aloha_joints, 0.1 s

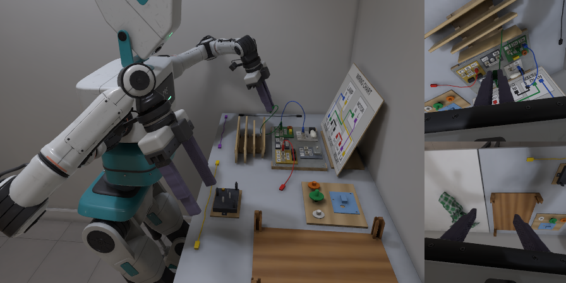R joints 109 92 -65 131 -80 106 -134, 344 -396 277, 43 -6 -90, 13 99 0, 89. L joints 100 68 -83 122 81 -93 38, 458 308 181, 37 8 -93, 23 96 17, 12. Torso joints 308. Base. Camera 489 -945 699, -18 86 -47, 98 18 -5
[1.742, 1.182, -1.450, 2.136, 1.422, -1.615, 0.669, 0.09, 1.903, 1.613, -1.141, 2.280, -1.400, 1.844, -2.345, 0.70, 0.308, 0.000, 0.000, 0.000]

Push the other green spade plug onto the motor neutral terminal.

[1.644, 1.149, -1.466, 2.164, 1.230, -1.460, 0.836, 0.00, 1.882, 1.618, -1.128, 2.283, -1.403, 1.836, -2.348, 0.69, 0.309, 0.000, 0.000, 0.000]
